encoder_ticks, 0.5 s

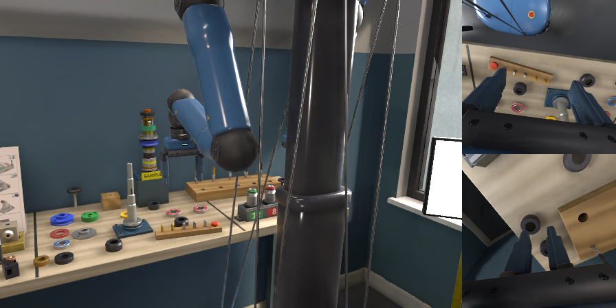R joints 21 19 78 0 -97 -3, 518 -387 133, 0 0 -100, 32 95 0, 26. L joints 3 -37 146 0 -109 -3, 205 223 222, 0 0 -100, 0 100 0, 94. Torso joints 845. Base. Camera -784 538 548, 88 -42 -24, -43 -90 2
2291,2260,2935,2048,948,2015,26,2082,1629,3708,2046,808,2013,94,845,0,0,2048

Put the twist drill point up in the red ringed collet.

2295,2266,2922,2050,953,2010,26,2062,1633,3708,2044,804,2032,94,845,14,-33,2127
